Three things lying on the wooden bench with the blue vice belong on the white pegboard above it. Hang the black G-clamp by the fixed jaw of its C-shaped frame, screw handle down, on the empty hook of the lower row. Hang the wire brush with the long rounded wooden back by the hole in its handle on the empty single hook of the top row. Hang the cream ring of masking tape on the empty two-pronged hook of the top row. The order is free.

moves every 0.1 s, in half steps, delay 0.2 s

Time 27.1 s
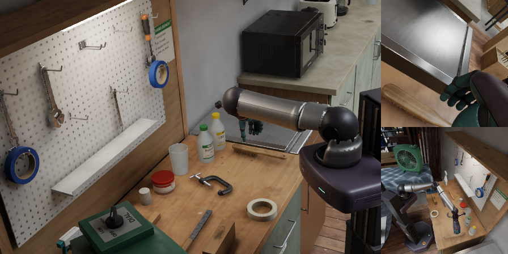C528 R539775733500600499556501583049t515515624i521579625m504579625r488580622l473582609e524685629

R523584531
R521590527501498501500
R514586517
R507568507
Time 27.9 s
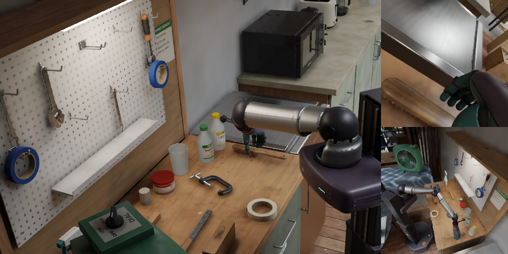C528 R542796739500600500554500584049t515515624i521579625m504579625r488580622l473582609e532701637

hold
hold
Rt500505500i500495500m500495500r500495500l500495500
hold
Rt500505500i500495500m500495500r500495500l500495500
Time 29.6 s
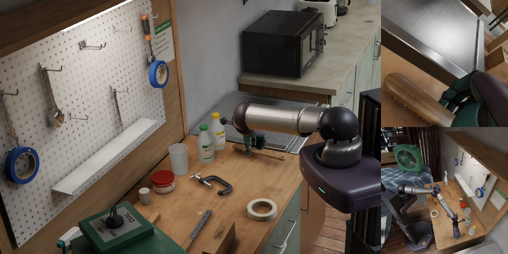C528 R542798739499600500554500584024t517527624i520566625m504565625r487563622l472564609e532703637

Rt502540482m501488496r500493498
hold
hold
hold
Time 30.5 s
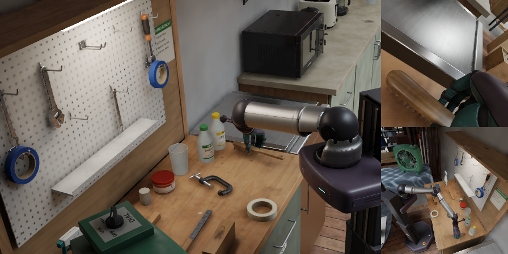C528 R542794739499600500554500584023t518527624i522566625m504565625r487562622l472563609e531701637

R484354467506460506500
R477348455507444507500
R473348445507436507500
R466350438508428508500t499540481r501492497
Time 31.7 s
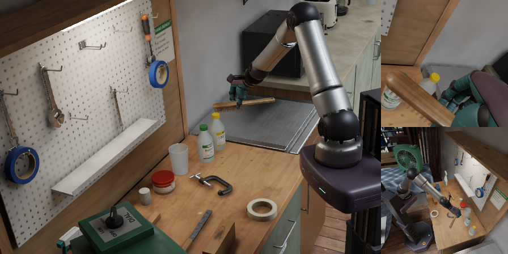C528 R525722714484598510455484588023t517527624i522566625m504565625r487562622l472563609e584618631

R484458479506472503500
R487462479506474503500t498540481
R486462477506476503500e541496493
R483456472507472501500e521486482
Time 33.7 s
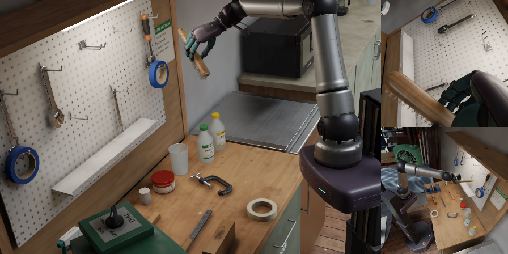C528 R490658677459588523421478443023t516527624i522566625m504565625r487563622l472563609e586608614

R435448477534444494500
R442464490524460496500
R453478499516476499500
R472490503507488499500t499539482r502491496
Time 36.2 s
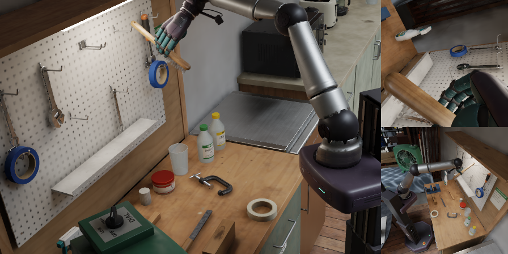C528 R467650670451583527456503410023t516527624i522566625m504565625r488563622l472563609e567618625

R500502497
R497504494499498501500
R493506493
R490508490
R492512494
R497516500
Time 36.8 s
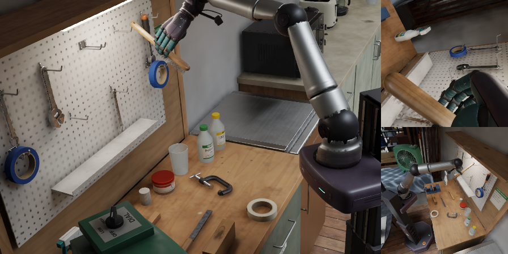C528 R467650670450583526457502410023t516527624i522566625m504565625r488563622l472563609e567619625

R499518504
R499518504
R497518503
R497518500
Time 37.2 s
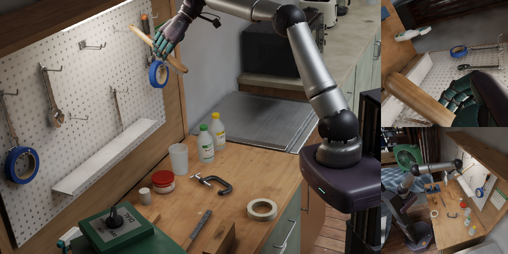C528 R465653670450583526457502410023t516527624i522566625m504565625r488563622l472563609e566620626

R500514500
hold
hold
hold
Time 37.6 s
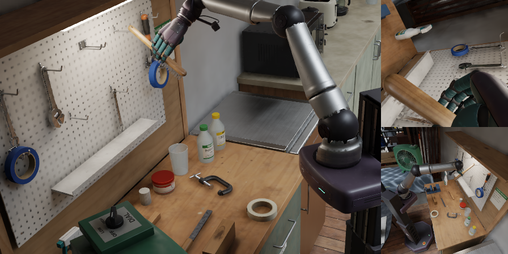C528 R464655670450582526457502410024t515527624i522566625m504565625r488564622l472563609e565620627

R508496494499500493500
R513488493496502487500
R514484492494502483500
R513482493493500484500
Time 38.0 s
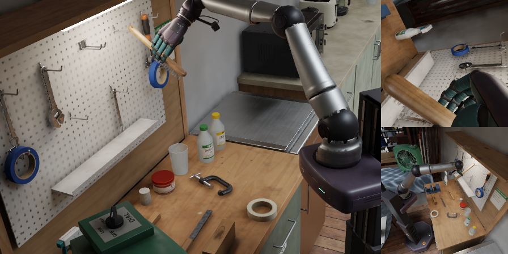C528 R464655670451583525457502410024t515527624i522566625m504565625r488564622l472563609e565620627

R508490494494500489500
R506498497
R504504499500500497500t501539482m501487494
R504508499
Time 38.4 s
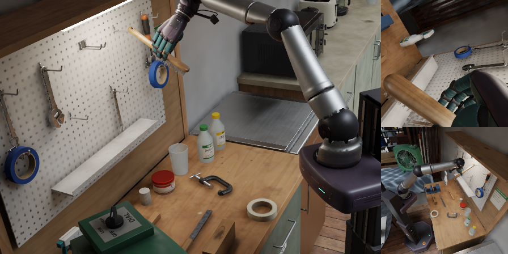C528 R465653670458588523456502410024t515527624i522566625m504565625r488564622l472563609e562623627

R503510497
R503512497501500501500
hold
R506506497
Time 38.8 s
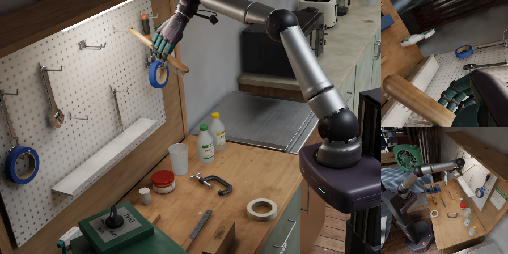C528 R465654670458588523456503410024t515526624i522565625m504565625r488563622l472563609e561623628

Rt501540482m501488495r500493497
hold
hold
R501516499501500507500
R494528503506500514500
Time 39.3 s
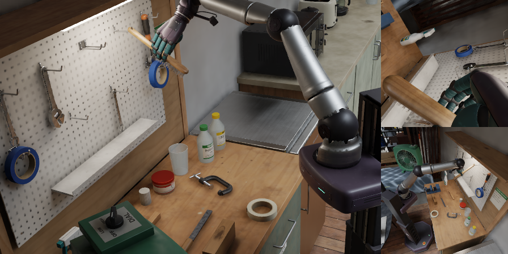C528 R465654670458587524456503410024t515526624i522565625m505565625r488563621l472563609e561623627

R490538504510498521500
R487540507513498524500
R486542508514498525500
R484542507513500527500
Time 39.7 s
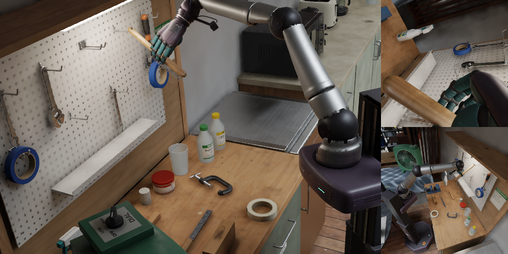C528 R463657671452584526456502410024t515526624i522565625m505565625r488563621l472563609e564621627

R483540508514500525500t503540482i498478491m500488496r501494498
R482540510514500525500
R479542513516500527500
R475542514516500530500
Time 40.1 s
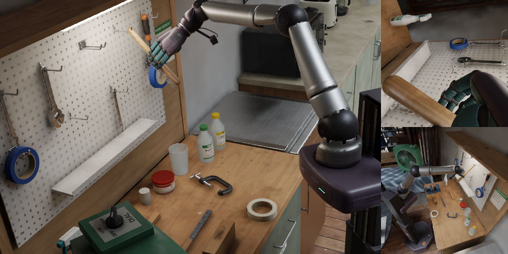C528 R458663673438571533456503410024t515526624i521565625m505565625r488564621l472563609e569620628

R472542517516500530500
R469542517516500530500
R466540517517500531500
R465538518517500531500
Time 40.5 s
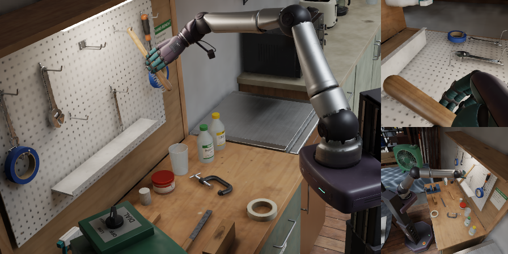C528 R453667676428559538455503411024t514527624i520565625m505565625r488564621l472563609e571622631

R462536521518500533500
R459536521518498533500e507568564
R456532521517498531500e514594579
R455526523516500527500e514616585
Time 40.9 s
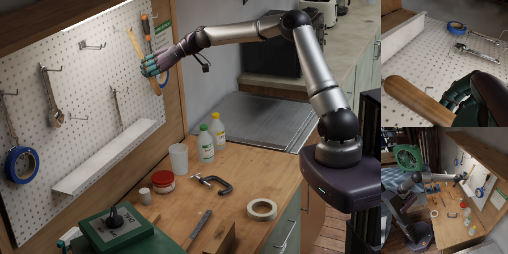C528 R446671680419541543455503411024t514527624i520565625m505565625r488564621l472563609e573628639

R456522524514502525500e510624578
R458518525511502523500e497620562
R460516523510500518500e486602542
R466514520508500514500e479580527
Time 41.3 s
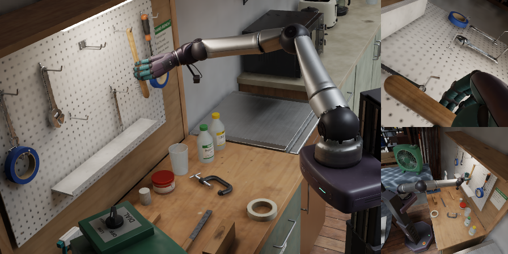C528 R437674684413520545454504411024t514527624i520565625m505565625r488564621l472563609e574650654

R477512514e483552514
Re489526506
Rt505540482i500478492m500488495r501495499
hold
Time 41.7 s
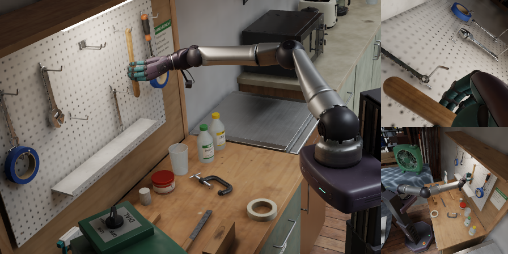C528 R432674687412512546454504411024t514527624i520565625m505565625r488564621l472563609e572659657

hold
Rt504531488i501483494m500490496r500496499
Rt501511498i501494499m500497499r500498500
Rt500499500i500501500m500501500r500501500l500501500
Rt500497500i499503500m500503500r500503500l500504500
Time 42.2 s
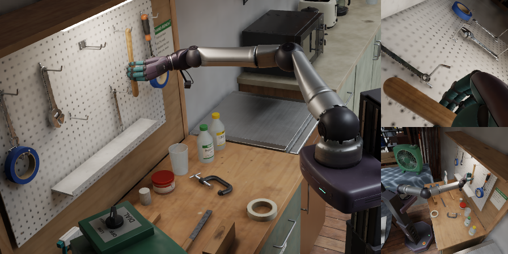C528 R432674687412511546454504411024t514526624i519566625m505565625r488564621l472563609e571660657

Rt501496500i499505500m501505500r500505500l500506500
Rt502491500i501511500m500510500r500511500l500512500
Rt501494500i502507500m500507500r500508500l500511500
Rt501497500i502503500m499504500r500505500l500508500
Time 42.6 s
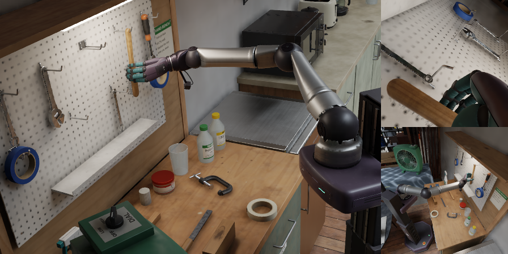C528 R431676688412512546454504411033t514522624i519570625m505570625r488569621l472568609e571661658

Rt500501500
hold
Rt500501500
hold
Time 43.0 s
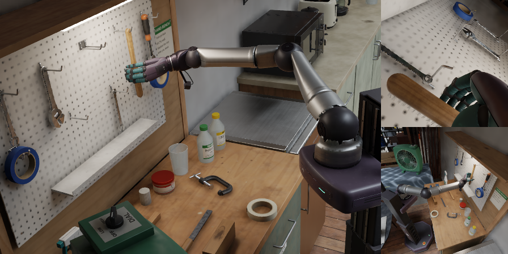C528 R431676688412512546454504411043t515518624i521575625m504575625r488576621l472578609e571661658

hold
R521502487
R544502476t500494500i500506500m500506500r500506500l500506500e554498511
R578502459497500497500t500482500i500518500m500518500r500517500l501514499e591498517
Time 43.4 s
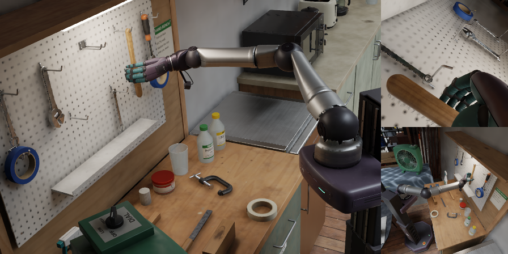C528 R431676688412512546454504411042t515518624i521575625m504575625r488576621l472578609e571661658

R606504448490500493500t500473499i500524500m500527500r500523501l500521495e616494514
R626522448477500480500m500521500r500518500l500516495e626474501
R634544456465502467500r500511499l500510495e615448485
R632572473453502456500i500505499r500506499
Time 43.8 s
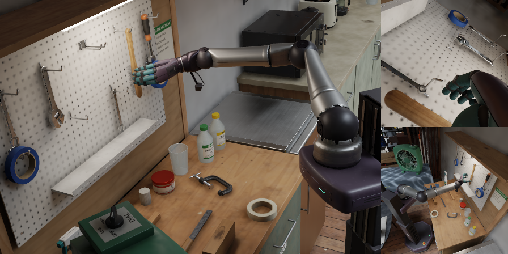C528 R444676681413515546454502411086t515496624i521597626m504598626r488596622l472596606e584660660

R623596487448504450500r500504500e554414460
R610614503448508448500l499503498e521418459
R602622511451510448500e501436467
R592628518452512449500e484464482
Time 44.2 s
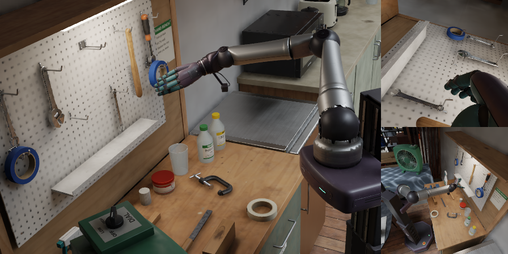C528 R466689677420546539452491413096t515490623i521604625m504604626r488605622l473600605e600651657

R585634523453512450500e475486494
R576638523456512450500
R571642523460514452500
R565646523463514452500
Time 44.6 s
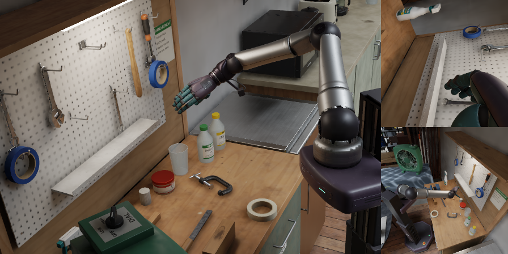C528 R482712680441576527443483420096t515490623i521604625m504604626r488605622l473600605e600644653

R561650524467514453500
R554652523469514455500
R547656521472514458500
R540658520476514459500
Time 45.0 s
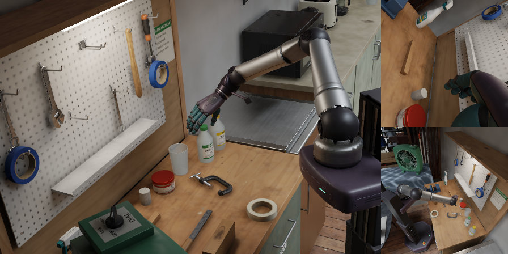C528 R493737683465593512432484429096t515490623i521604625m504604626r488605622l473600605e592649656

R534658517480512463500
R527650513484510470500
R518636507489506477500
R511606503493504487500
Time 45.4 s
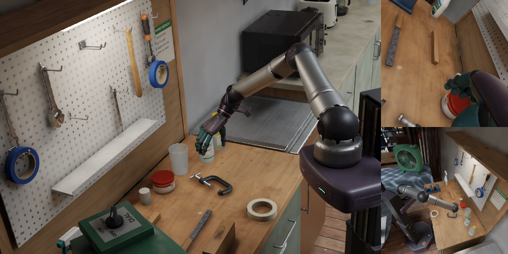C528 R501764687488599500424490436096t515490623i521604625m504604626r488605622l473600605e581662660

R507574501
R503542500500502497500
hold
R501506499
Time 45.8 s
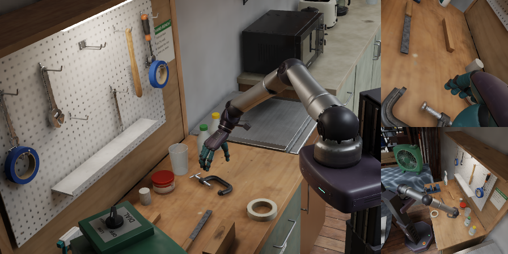C528 R503781688495600495422493438096t515490623i521604625m504604626r488605622l473600605e575677662

hold
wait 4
R499502499
hold
hold
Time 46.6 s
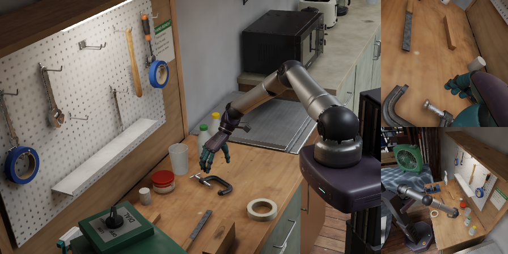C528 R503782688496600496421494438096t515490623i521604625m504604626r488605622l473600604e574678662

hold
R501500499
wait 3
Rt500499500i501501500m500501500r500492501l499501499
Ri502501500m501501500r500463495l501482505
Rt501498500i502501500m502502500r501443473l505451496
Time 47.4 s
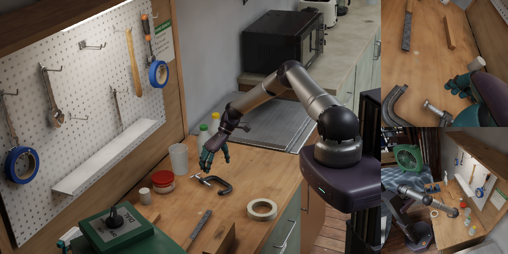C528 R503782688496600496421494438096t515490623i521604625m504604626r488605622l473600604e574679662

Ri502501500r502449451l507441469
Rr500475456l504463452
Rr501495477
Rr501500491l500501484
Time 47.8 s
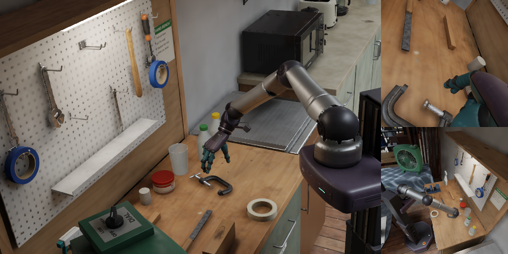C528 R503782688496600496421494438096t515488623i523605624m506606626r488541583l479541587e574679662

Rr501500495l500501497
R497510497t499502501i500499501m500498500r500501497l501500498
R492524494r500500498
R486546492l501500499
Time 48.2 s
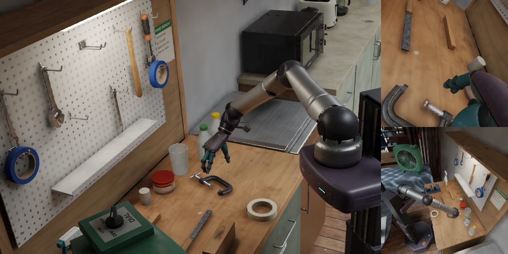C528 R503782688496600496421494438096t516488623i524605625m506606626r490540567l478539561e574679662

R480568489500502503500
R482580490
R487580490
R494568494
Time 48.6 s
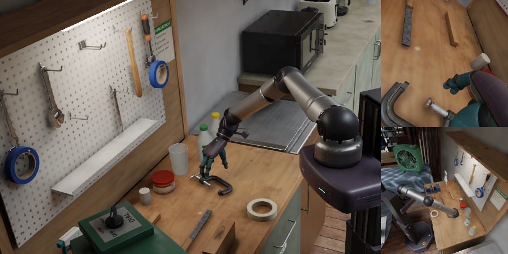C528 R500790687495600495421494439096t515490624i524604625m506604626r490540566l479539560e572684662

R500552497
R501536499
hold
hold
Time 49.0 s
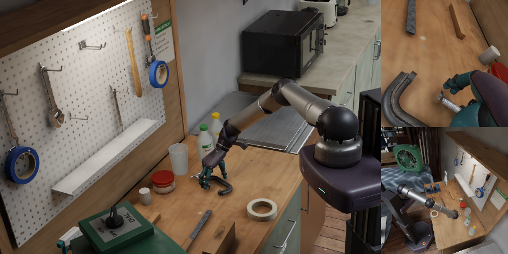C528 R499802686495600495421493439096t515490624i524604625m506604626r490540566l479539560e569696660

hold
hold
R503506497t500502501i500499501m500498500
R503508497t500507501i500493501m500496500
Rt500506501i500494501m500496500
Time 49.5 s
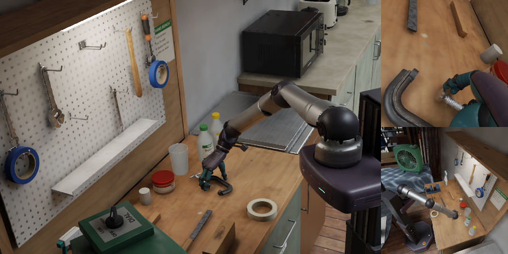C528 R499802686495600496421494439096t515490623i524604625m506604626r490540566l479539560e568697660

Rt500507501i500498500m500496500
Rt500508501i500508498m500495500
Rt500509501
Rt500510501m501495500
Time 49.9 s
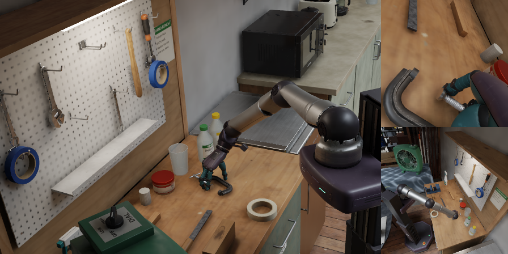C528 R499802686495600496421494439093t515490623i523596627m506600625r490540566l479539560e568696660

Rt500510501m501495500
Rt500509501m500495500
Rt500509501m500495500
Rt500503501m500495500
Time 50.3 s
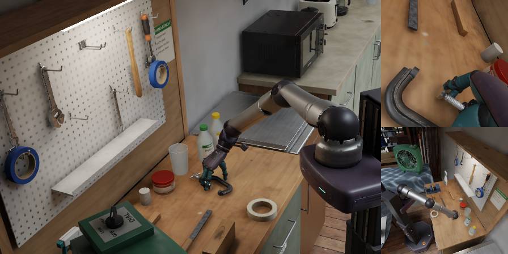C528 R499802687496600497421495439089t515494624i523603625m507592625r490540566l479539560e568696660

Rt500514502i500496502r500500499l500501499
Rt501530501i500488503m500489499r500500497l500500498
Rt502548497i499480504m499482497l501500497
R500510494t503550494i499481503m499481496r500500497l501500497
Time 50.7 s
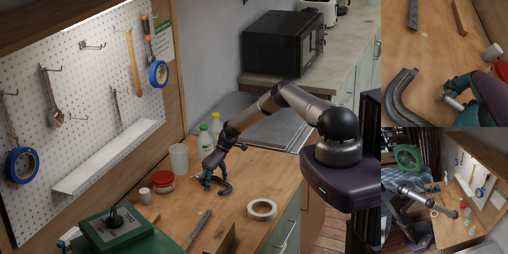C528 R499802686496600497421495439087t515493624i523602626m506589626r490540566l479539560e568696660

Rt503547492i499485501m499480495r500500497
Ri500487500r500500497l500500497
Rt502547491m500479495r500500497
Rt502547491r500501497l500501498
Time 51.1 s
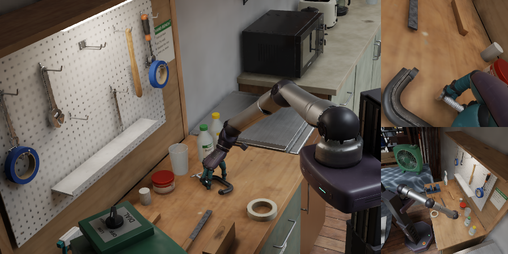C528 R500802687497600497421496439070t515502625i522589628m506586625r490540562l479539556e568696660

Rt502547491i501488500m499479495r500501497l500501498
Rt502547489i500487499m499478494l500501498
hold
R496502490t503548489i500486499m499479494r500501499l500501499
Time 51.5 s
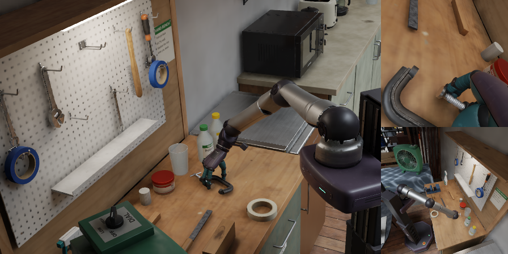C528 R500802687497600497421496439067t515504625i522588628m507584625r490540558l479540553e568696660

R496484490t504549486i499478497m499483497l500501499
R494456489t504550484i499478496m499484497
R496422490499502504500i499480497r499501499l500501499
R493398479500512508500t505533486i499481496m500483495r499502500
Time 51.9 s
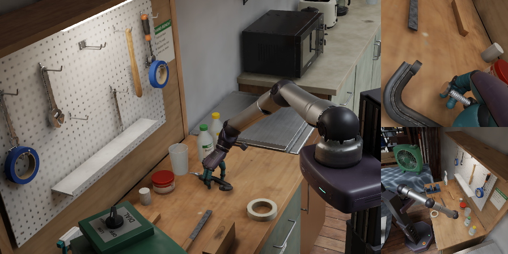C528 R499801686497600497421495439051t514511625i523584626m506571622r490541557l478541552e568695660

R484372467503528514500t502511497i500487497m500484496
R477356452504542521500t502510497i500490497m500485496r500501500
R470350436506554525500t502514493i499490497m499487496
R463356426504560530500t502516492i499489497m498487495
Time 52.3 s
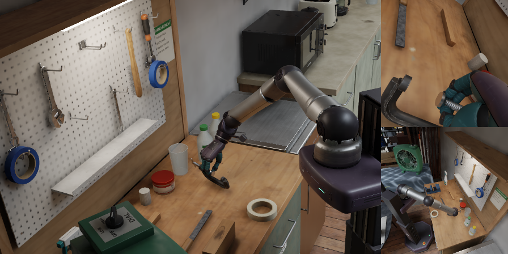C528 R497787684492600498418492444000t518554614i522561622m506556620r490543556l478542551e574680662

R458366418503566534500t501517491i498488496m498486494
R463392426500556531500t502517490i498486495m500487494
R475426446500540523500t502518489i498485494m501490496
R486458469499524513500t502518489i499483493
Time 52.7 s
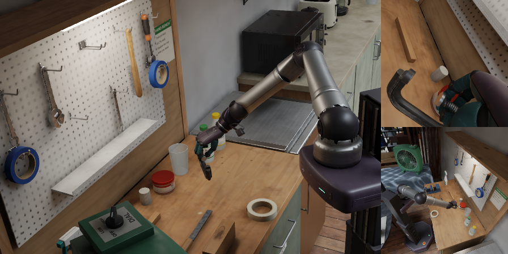C528 R490762673477597506406479473000t518555616i522560623m504548620r490543556l478542551e591661661

R492478480499516507500
R492482483499512507500t502519489i498482493
R492480483500510508500t502519488e514504500
R492480483499510510500t503520488e504498499
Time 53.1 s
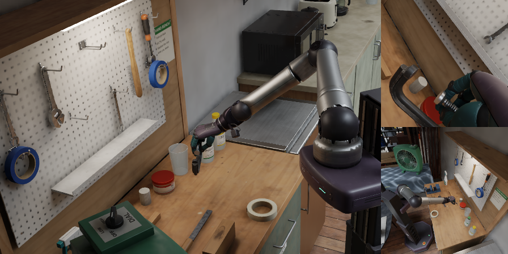C528 R486753666469594510405470492000t518555616i524559623m504544620r490543556l478542551e600662661

R492480483499510510500t503520487m500493497e500490497
R489478480499510510500e497490497
R490478482499510510500t503521486i496482492m500492496
R492480483499512507500t502521487i496481492m499491495
